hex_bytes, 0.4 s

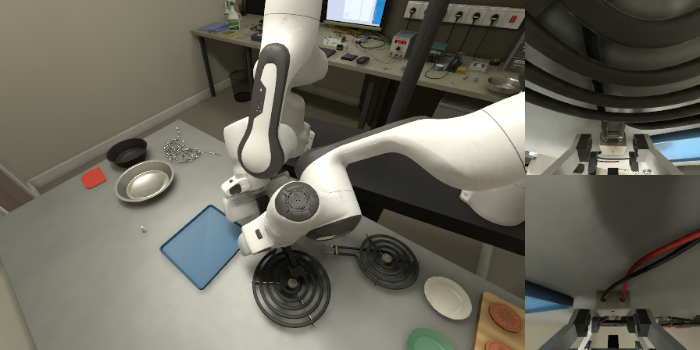R -28 574 391, 20 86 -46, 91 0 41, 48. L 0 575 333, -14 94 31, -91 0 -41, 44. Camera 1403, -4 71 70, 100 6 0

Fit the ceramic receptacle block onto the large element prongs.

7458045128008008006747CE8034ED800800800736
